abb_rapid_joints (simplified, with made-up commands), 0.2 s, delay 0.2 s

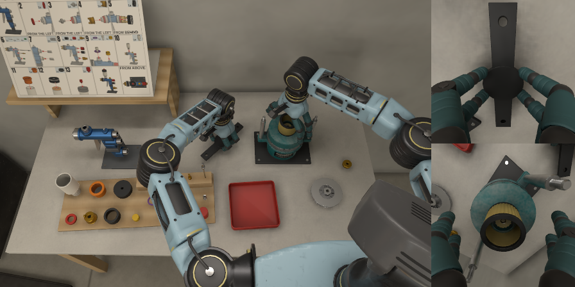R joints 95 -1 -97 52 98 -88 15, 552 22 166, 0 -1 -100, 79 61 -1, 112, tips 19 -72 128, 19 72 128, -19 71 128, -19 -72 128. L joints 89 34 -111 69 -83 69 79, 568 230 30, 0 0 -100, 70 71 0, 39, tips 19 28 130, 19 -28 130, -19 -28 131, -19 28 131. Torso joints 646. Base. Camera -10 200 1032, 49 5 -87, 2 -100 -4
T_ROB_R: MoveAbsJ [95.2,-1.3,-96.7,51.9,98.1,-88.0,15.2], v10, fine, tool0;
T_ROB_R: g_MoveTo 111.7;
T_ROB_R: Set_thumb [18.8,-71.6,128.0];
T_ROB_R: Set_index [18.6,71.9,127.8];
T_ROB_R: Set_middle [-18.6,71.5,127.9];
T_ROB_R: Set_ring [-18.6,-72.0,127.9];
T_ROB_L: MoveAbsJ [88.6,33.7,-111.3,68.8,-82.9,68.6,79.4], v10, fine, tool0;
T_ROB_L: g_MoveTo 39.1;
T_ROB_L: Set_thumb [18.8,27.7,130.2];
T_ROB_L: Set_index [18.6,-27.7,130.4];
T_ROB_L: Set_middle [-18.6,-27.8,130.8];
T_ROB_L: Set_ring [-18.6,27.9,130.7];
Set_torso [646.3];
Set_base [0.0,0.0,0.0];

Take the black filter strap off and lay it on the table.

T_ROB_R: MoveAbsJ [90.7,-1.3,-98.0,51.8,95.2,-84.1,15.1], v100, fine, tool0;
T_ROB_R: Set_thumb [18.8,-71.8,127.8];
T_ROB_R: Set_index [18.6,72.3,127.6];
T_ROB_R: Set_middle [-18.6,71.7,127.7];
T_ROB_R: Set_ring [-18.6,-72.3,127.7];
T_ROB_L: MoveAbsJ [88.1,33.5,-111.4,68.3,-83.0,68.3,79.2], v10, fine, tool0;
T_ROB_L: g_MoveTo 48.5;
T_ROB_L: Set_thumb [18.8,33.8,130.4];
T_ROB_L: Set_index [18.6,-34.2,130.6];
T_ROB_L: Set_middle [-18.6,-35.0,131.1];
T_ROB_L: Set_ring [-18.6,34.2,130.9];
